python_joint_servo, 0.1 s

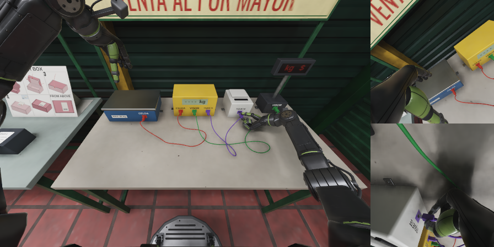R joints 43 39 -22 53 89 -66 118, 655 -344 845, 70 71 -2, -6 3 -100, 2, tips 16 34 124, 16 58 125, 6 44 65, -10 42 58, -21 41 53. L joints 103 43 -66 91 73 -97 43, 545 221 1159, 0 0 -100, -100 0 0, 96, tips 15 12 123, 21 -106 124, 4 -106 125, -13 -107 122, -28 -104 102. Torso joints 372. Base. Camera 104 -1 1343, 70 0 -71, 0 -100 0
right.servo_j([0.756, 0.688, -0.377, 0.924, 1.556, -1.154, 2.055])
right.gripper.move(0.002)
right.move_thumb(0.016, 0.034, 0.124)
right.move_index(0.016, 0.058, 0.125)
right.move_middle(0.006, 0.044, 0.065)
right.move_ring(-0.010, 0.042, 0.058)
right.move_little(-0.021, 0.041, 0.053)
left.servo_j([1.803, 0.748, -1.151, 1.584, 1.271, -1.699, 0.753])
left.gripper.move(0.096)
left.move_thumb(0.015, 0.012, 0.123)
left.move_index(0.021, -0.106, 0.124)
left.move_middle(0.004, -0.106, 0.125)
left.move_ring(-0.013, -0.107, 0.122)
left.move_little(-0.028, -0.104, 0.102)
torso.move(0.372)
base.move(0.000, 0.000, 0.000)

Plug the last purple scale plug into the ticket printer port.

right.servo_j([0.750, 0.688, -0.376, 0.934, 1.552, -1.141, 2.050])
right.gripper.move(0.000)
right.move_thumb(0.017, 0.039, 0.123)
right.move_index(0.016, 0.052, 0.124)
